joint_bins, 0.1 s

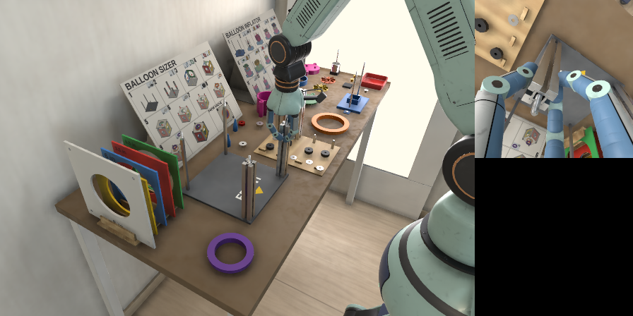R joints 22 24 113 -2 33 -113, 405 -193 161, 2 -8 -100, -4 100 -8, 17, tips 0 -30 153, 9 6 148, -6 6 147. Torso joints 280. Base. Camera 101 562 690, 41 -68 -60, -86 -51 0

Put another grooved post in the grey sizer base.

128 128 128 128 128 128 5 128 125 129 128 128 128 128 128 128 128 128 128 128
